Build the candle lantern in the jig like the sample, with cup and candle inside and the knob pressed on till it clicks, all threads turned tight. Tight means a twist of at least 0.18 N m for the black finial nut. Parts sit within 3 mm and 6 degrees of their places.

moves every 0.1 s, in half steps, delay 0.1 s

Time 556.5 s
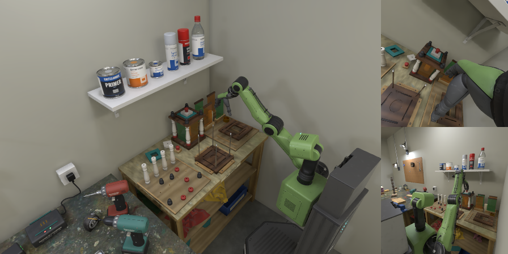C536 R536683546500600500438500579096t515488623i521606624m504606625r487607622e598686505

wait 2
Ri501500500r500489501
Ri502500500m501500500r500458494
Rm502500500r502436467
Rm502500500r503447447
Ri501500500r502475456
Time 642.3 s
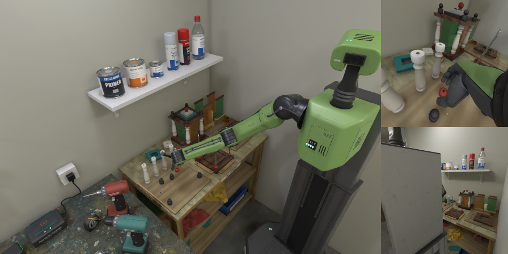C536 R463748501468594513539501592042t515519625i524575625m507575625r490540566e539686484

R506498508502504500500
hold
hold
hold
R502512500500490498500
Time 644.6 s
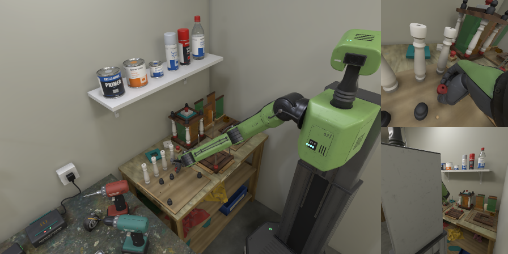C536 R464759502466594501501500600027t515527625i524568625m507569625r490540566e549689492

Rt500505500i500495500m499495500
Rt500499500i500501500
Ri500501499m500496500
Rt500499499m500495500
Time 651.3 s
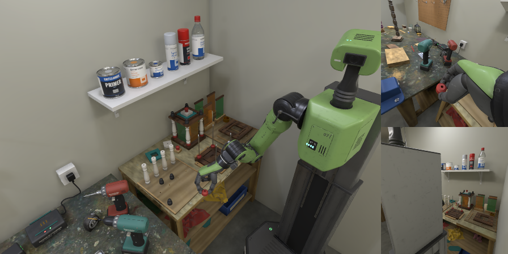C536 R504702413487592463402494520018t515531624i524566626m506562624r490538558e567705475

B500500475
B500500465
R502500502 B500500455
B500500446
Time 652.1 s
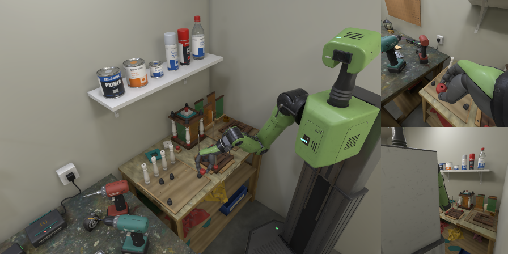C536 R503702447478592468411494545018t515531624i524566626m506562624r490538558e579705489

B500500420
R502500500 B500500418
B500500416
B500500417
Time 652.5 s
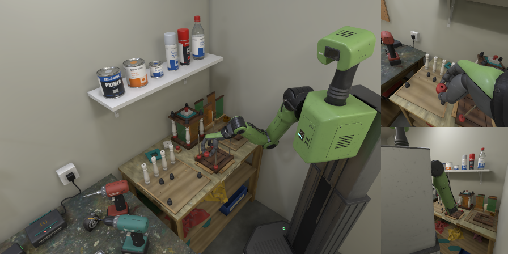C536 R511702477471592474424494564018t515531624i524566626m506562624r490538558e594705500

B500500420
B500500424
B500500428
B500500434
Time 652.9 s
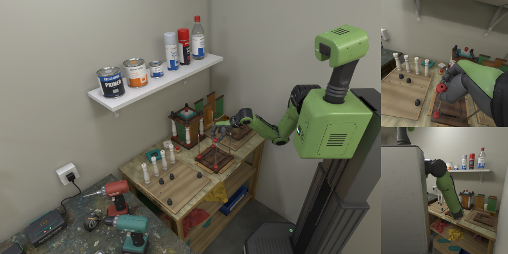C536 R525702504466592481441494580018t515531624i524566626m506562624r490538558e611705507

B500500441
B500500449
B500500458
R498500500 B500500468
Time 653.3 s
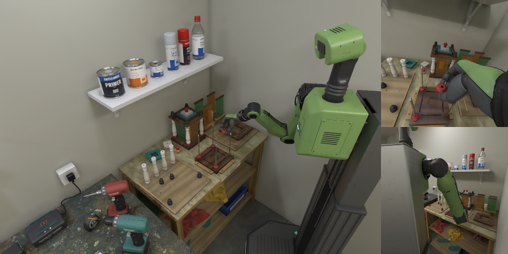C536 R538702521463592487455494589018t515531624i524566626m506562624r490538558e625705509

B500500478
B500500488
R498500498
hold
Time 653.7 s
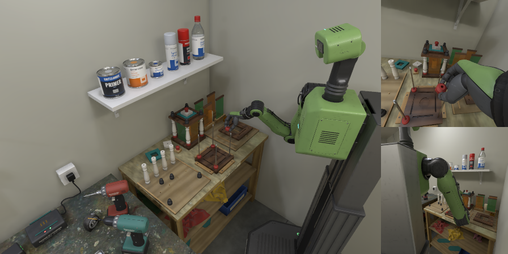C536 R543702526463592489460494591018t515531624i524566626m506562624r490538558e630705509

hold
hold
hold
R508504502500500496500
R518510505502502492500
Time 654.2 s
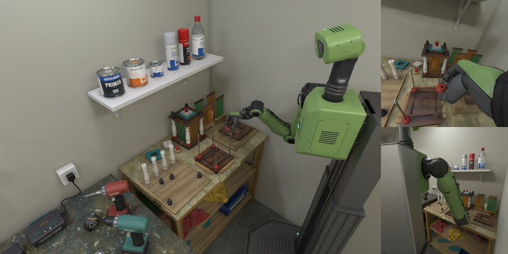C536 R543702526463592489460495591018t515531624i524566626m506562624r490538558e630705509

R524512507502502490500
R522512507502502490500
R514506503
hold
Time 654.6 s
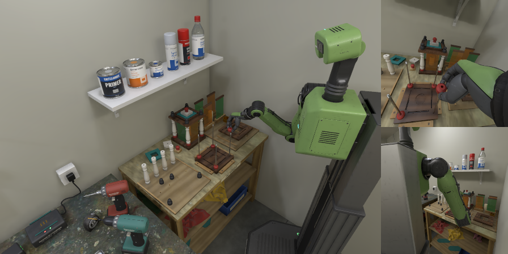C536 R547704527469594491461496592018t515531624i524566626m506562624r490538558e632704511

R500500500
hold
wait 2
R500506500502498498500
R500510500502496496500
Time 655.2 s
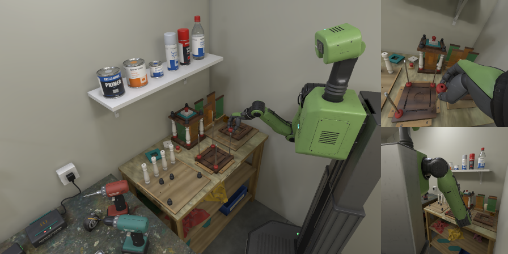C536 R548705527469595491461496592018t515531624i524566626m506562624r490538558e633704511

R500510500
R498508500500498498500
R498506500
R500506500
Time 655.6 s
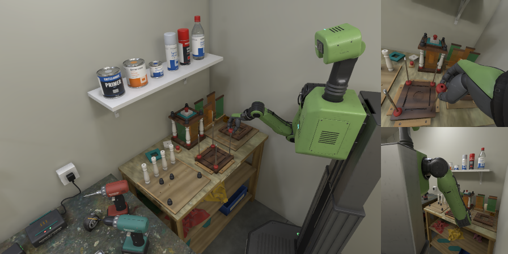C536 R548706527472595491459497591018t515531624i524566626m506562624r490538558e633704510

R500506500
R500506500
R500504500500498500500
R500504500
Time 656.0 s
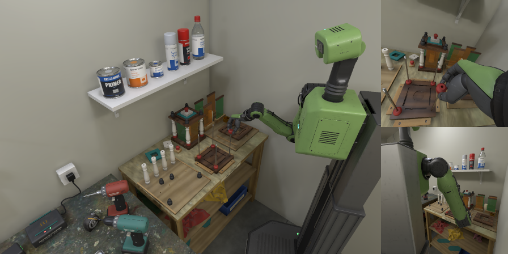C536 R548708527472595491458497591018t515531624i524566626m506562624r490538558e634704510

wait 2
R500500500
hold
R500502500
R500514500500498500500
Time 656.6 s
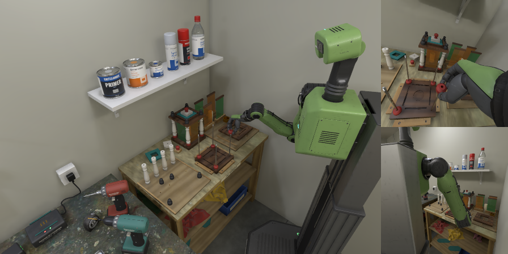C536 R548708527472596491458497591018t515531624i524566626m506562624r490538558e635704510

R500528500500496500500
R500548500500494500500
R500566500500490500500
R500580500500488500500
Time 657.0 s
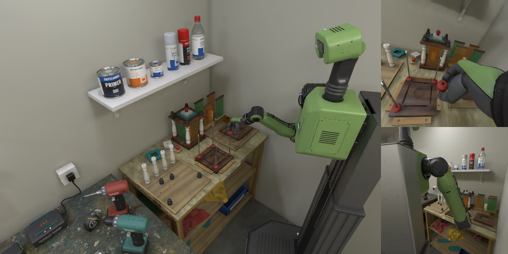C536 R548716527472596490455497589011t515535624i524563625m506560624r490538558e638704509

R500584500500488502500
R500584502500490502500
R500584502500490500500
R498586500500490500500
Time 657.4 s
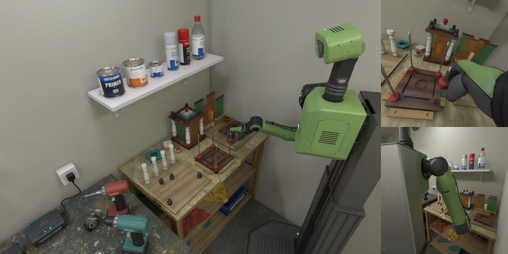C536 R548733527473595487447496585005t516540622i523560624m506559623r490538558e646705504

R498584500500490500500
R500572502500492500500
R500560502500494500500
R500544502
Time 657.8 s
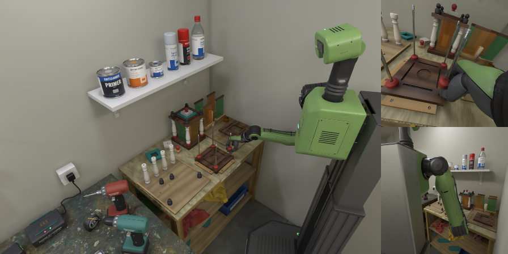C536 R548750527474596486442496581005t516540622i523560624m506559623r490538558e648706499

R500528500
R500512500
R500504500
hold
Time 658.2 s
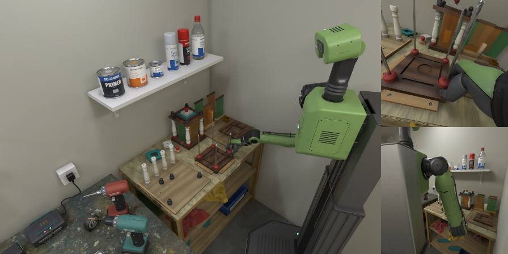C536 R548755527474595485441497581005t516540622i523560624m506559623r490538558e648706498

hold
Rt499487502i501506501m500507502r500501506
Rt499477502i501513502m500513502
hold
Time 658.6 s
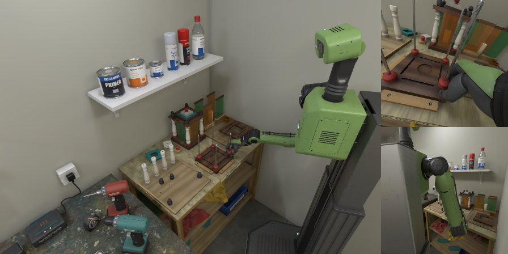C536 R548755527474595485441497581013t515535623i523562624m506562624r490538561e648706498

Rt500490500r500502503
Rt500499500i500502500
Rt500502500
hold
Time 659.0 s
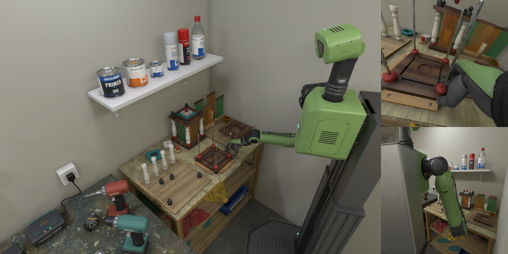C536 R548755527474595485441497581037t515520624i524572626m506572626r490540566e648706498

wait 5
R504486502t500492500i500508500m500508500
R508472504502502500500t500487500i500513500m500513500
R510460505500504500500
R510454509502506500500
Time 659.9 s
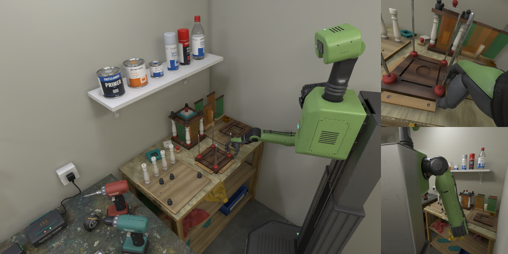C536 R549751528474596486442496581054t515512624i524581626m506581626r490540566e649705499

R507442528506508500500
R500432546510508500500
R483422561514508503500
R467418566514506509500
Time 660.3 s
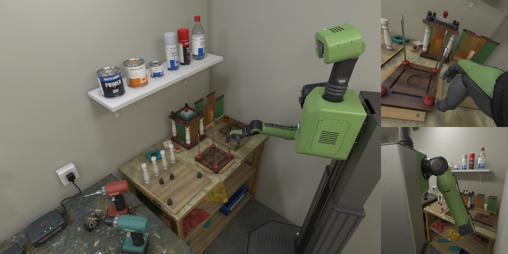C536 R550739535473596492446492584062t515508624i524585626m506585625r490540566e650702507

R457414562515506513500
R453410554513506515500
R450406549513504519500
R450404545513502521500
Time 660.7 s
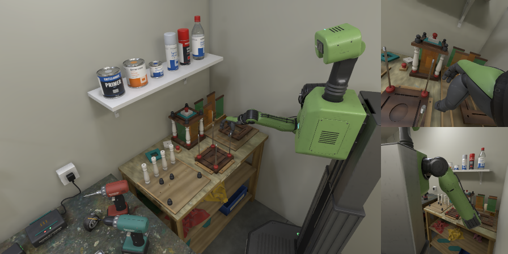C536 R540720548464593503452478585062t515508624i524585626m506585625r490540566e644698519

R452402538511502523500
R454398536509502524500
R458396532509502524500
R461394528509502526500
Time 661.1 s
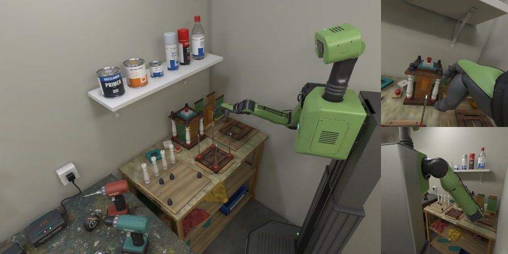C536 R529696557447584512459462583062t515508624i524585626m506585625r490540566e634693529

R465392526509502526500
R469390524509502526500
R473390521509500526500
R479388519509500526500
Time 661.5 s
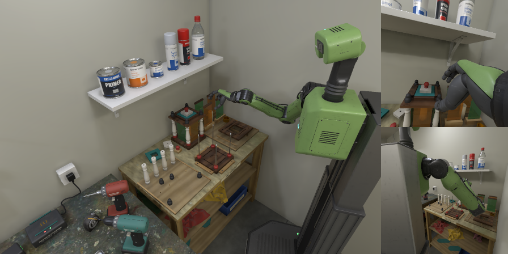C536 R522676561434574517467452581062t515508624i524585626m506585625r490540566e629689534

R483386517509500526500
R487386515509500526500
R491384512509500526500
R495384510509500526500
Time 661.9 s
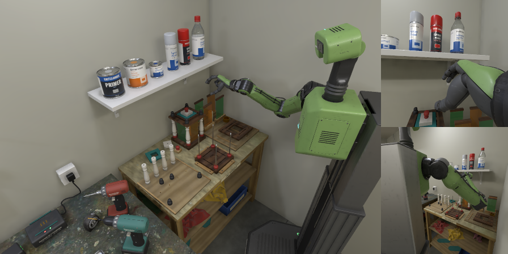C536 R518652565422559522477441577062t515508624i524585626m506585625r490540566e623682541

R500386506509500526500
R504394504509498524500
R506414504507498520500
R506438502505500514500
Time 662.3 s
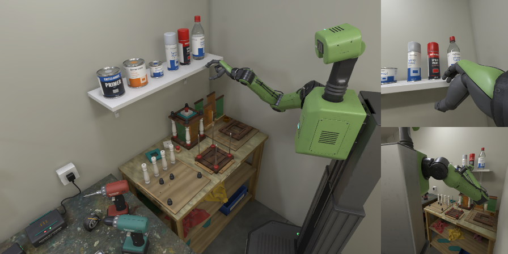C536 R518627566412542524488432573062t515508624i524585626m506585625r490540566e618674547

R504466500502500508500
hold
hold
hold
R500502500
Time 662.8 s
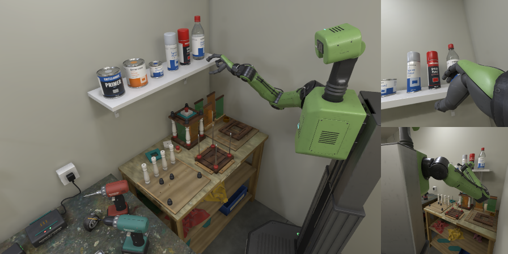C536 R518623566411538525491431572062t515508624i524585626m506585625r490540566e617672548

R500508500e500508500
R500518500e498518500
R498528500e498530500
R498536500e498536500
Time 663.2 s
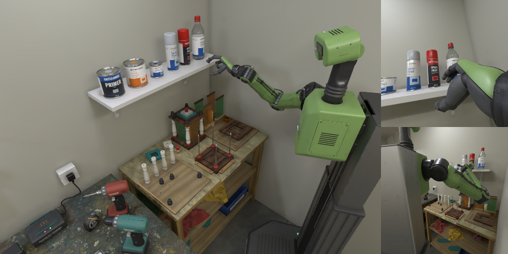C536 R518625566411538525491431572062t515508624i524585626m506585625r490540566e618674548

R500544500e502542500
R500552498e506546500
R500556498e506548500
R500552500e504546500
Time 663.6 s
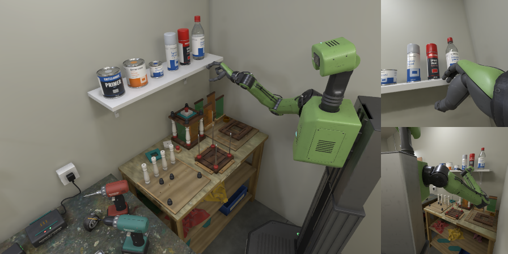C536 R518637566411539524490431572062t515508624i524585626m506585625r490540566e618685548

R500550500e502546500
R500546498e500546500
R500548498e500546500
R500548498e500546500
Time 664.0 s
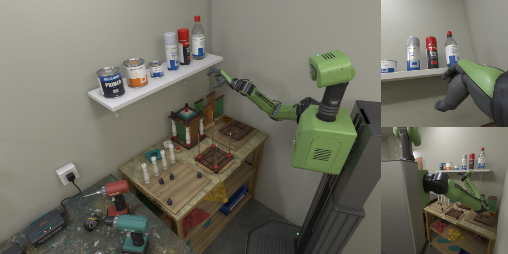C536 R518645566411539524490431572062t515508624i524585626m506585625r490540566e619693548

R498548500e500546500
R498548500e500546500
R500548498e500546500
R500546498e500546500
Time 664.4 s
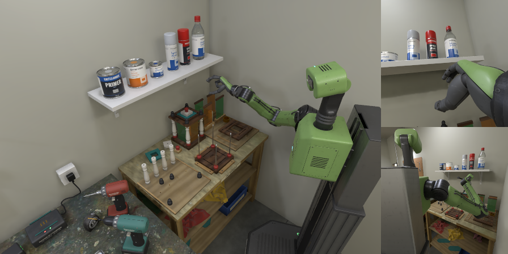C536 R518656566411539524490431572062t515508624i524585626m506585625r490540566e619703548

R500546498e498546500
R500548500e500546500
R500548500e500546500
R500548500e500546500
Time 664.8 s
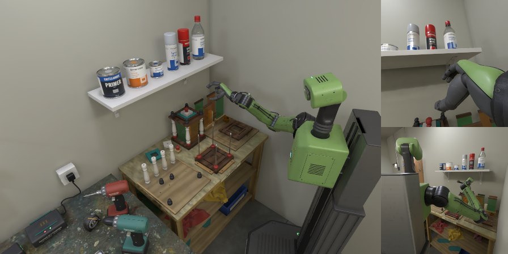C536 R518666566411539524490431572062t515508624i524585626m506585625r490540566e619713548

R500548498e500546498
R498546498e498546498
R498546498e498546498
R500546500e500546500
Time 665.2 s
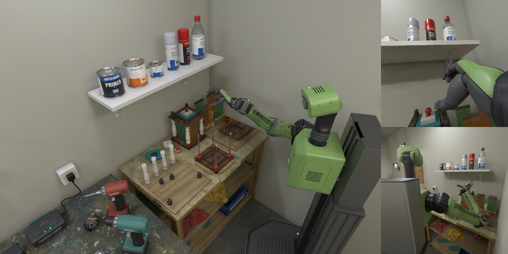C536 R518675566411539524490431572062t515508624i524585626m506585625r490540566e619723548

R500546500e500546500
R500542498e496546500
R500534498e490544498
R500524498e494532498
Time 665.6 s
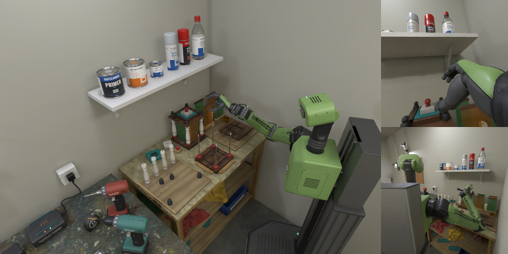C536 R518685566411538525490431572062t515508624i524585626m506585625r490540566e618733548

R500514500e498516500
R500504500
hold
hold
hold
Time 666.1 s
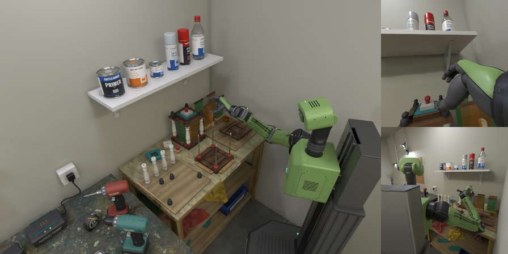C536 R518687566411538525491431572062t515508624i524585626m506585625r490540566e617737548

B500500502
B500500514
B500500532
R496500496 B500500547
B500500551
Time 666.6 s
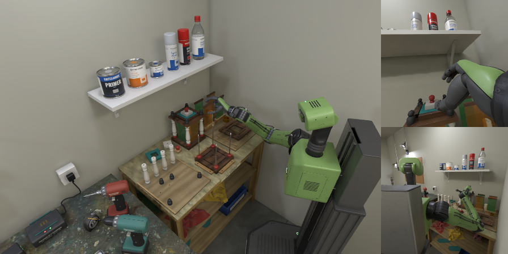C536 R511687560410538520486431571062t515508624i524585626m506585625r490540566e608737546

B500500544
B500500526
R502500502
R504500504
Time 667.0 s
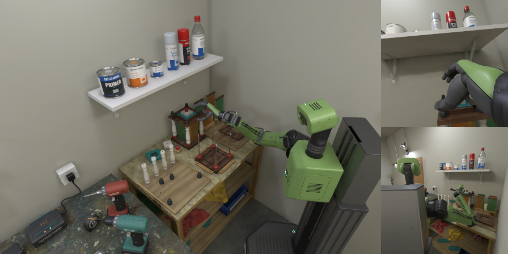C536 R497687545408538510479431569062t515508624i524585626m506585625r490540566e598737543

hold
hold
hold
R501502518500506496500
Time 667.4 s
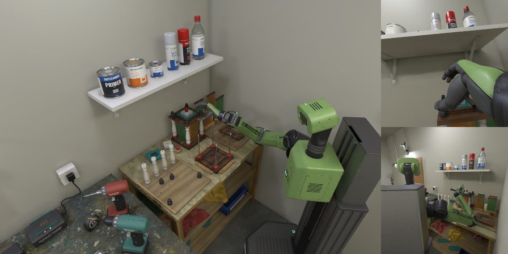C536 R498687546408538510479431570062t515508624i524585626m506585625r490540566e599737544

R504506542500514492500
R509506570497522486500
R515506591497530484500
R523506603497534480500
